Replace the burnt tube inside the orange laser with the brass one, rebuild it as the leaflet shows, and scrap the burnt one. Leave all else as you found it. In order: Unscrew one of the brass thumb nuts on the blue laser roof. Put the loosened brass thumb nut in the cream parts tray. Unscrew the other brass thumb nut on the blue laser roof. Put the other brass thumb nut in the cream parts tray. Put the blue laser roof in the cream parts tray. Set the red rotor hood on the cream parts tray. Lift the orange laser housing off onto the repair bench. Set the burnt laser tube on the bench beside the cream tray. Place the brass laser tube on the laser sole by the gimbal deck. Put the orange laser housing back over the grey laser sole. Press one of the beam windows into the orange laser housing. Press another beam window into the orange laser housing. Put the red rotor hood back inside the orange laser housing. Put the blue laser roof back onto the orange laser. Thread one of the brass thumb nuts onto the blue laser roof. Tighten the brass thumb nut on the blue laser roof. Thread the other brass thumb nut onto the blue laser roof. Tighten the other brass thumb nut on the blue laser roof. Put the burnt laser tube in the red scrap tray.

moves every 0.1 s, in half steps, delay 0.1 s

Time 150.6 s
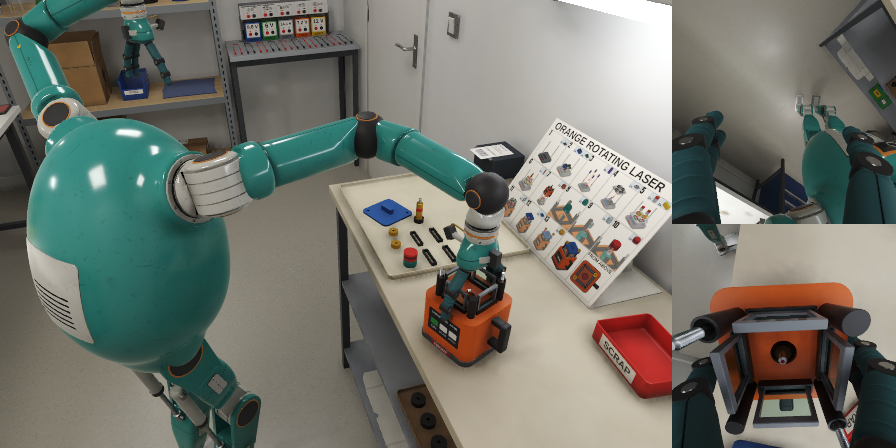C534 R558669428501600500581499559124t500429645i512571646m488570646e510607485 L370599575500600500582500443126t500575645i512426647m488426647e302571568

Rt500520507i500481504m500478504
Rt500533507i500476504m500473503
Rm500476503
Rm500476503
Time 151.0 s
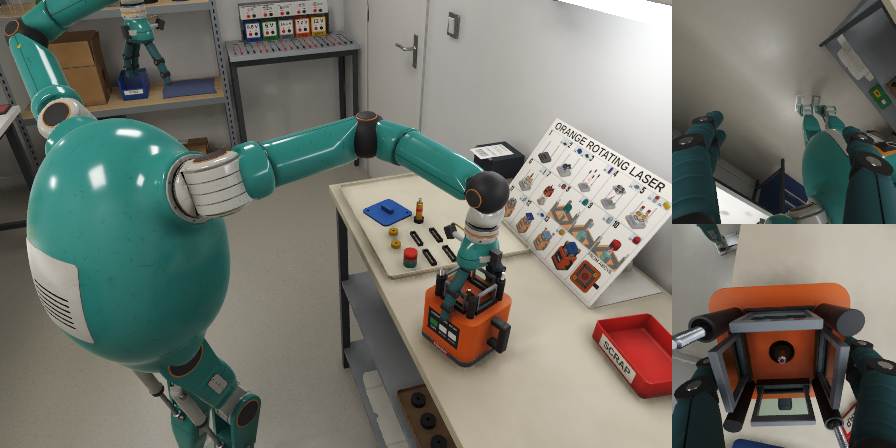C534 R558668428500600500581500559123t500427646i512567647m488567647e510607485 L370599575500600500582500443126t500575645i512426647m488426647e302571568

Rm500475503
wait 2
R502500501
R502498501500500500500
R502496501t500530506
R500492500500500500500
R500480500t500531506
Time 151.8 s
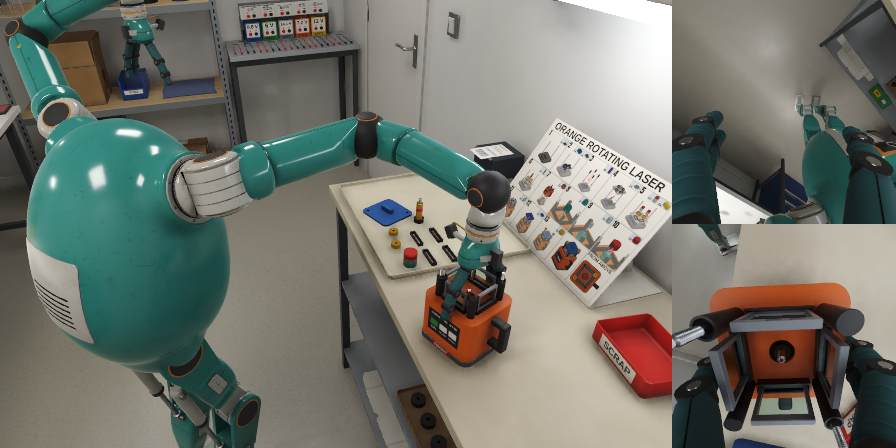C534 R558668428500600500581500559123t500427646i512567647m488567647e510607485 L370599575500600500582500443126t500575645i512426647m488426647e302571568

R498466499
R498442499
R500416500
R500396500
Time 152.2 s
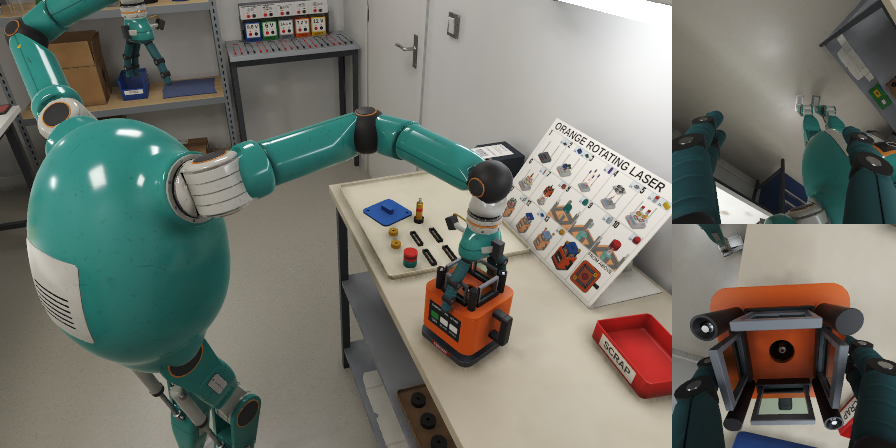C534 R558661428500600500581500559123t500427646i512567647m488567647e510603485 L370599575500600500582500443126t500575645i512426647m488426647e302571568

R499390498
R499392498
R499400496
R501420490e496444478
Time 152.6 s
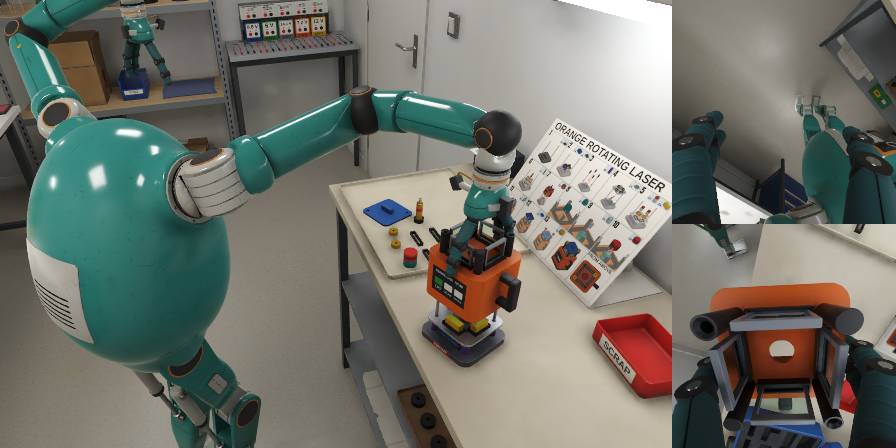C534 R558639428500600500580500559123t500427646i512567647m488567647e509591483 L370599575500600500582500443126t500575645i512426647m488426647e302571568

R503444484e495444476
R502468478e499462475
R504486472e507484475
R506496466e512494472
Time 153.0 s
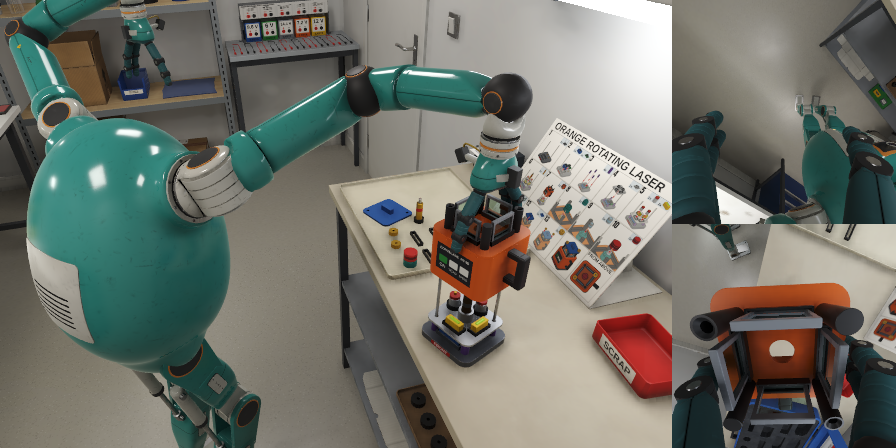C534 R558626425500600500580500559123t500427646i512567647m488567647e508581478 L370599575500600500582500443126t500575645i512426647m488426647e302571568

R507500462e515498469
R506498456e515496463
R506498452e516498461
R507498448e515498456
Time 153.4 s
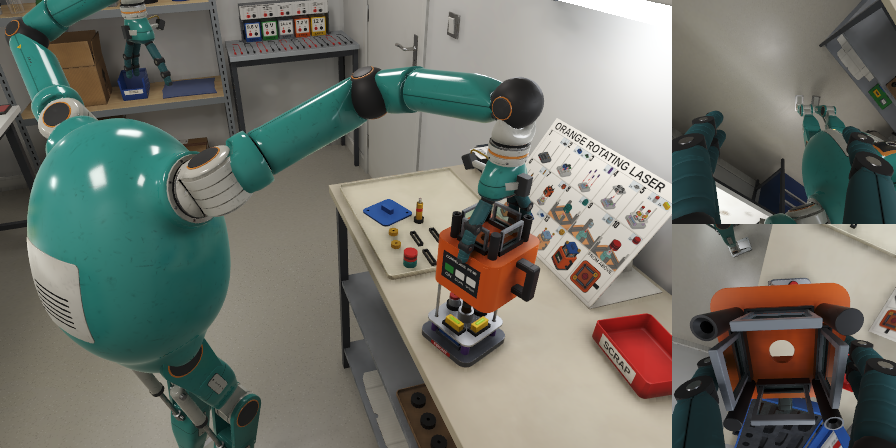C534 R560626417500600500580500559123t500427646i512567647m488567647e511580471 L370599575500600500582500443126t500575645i512426647m488426647e302571568

R509498446e514498452
R510498443e513498448
R508500442e513498448
R508500442
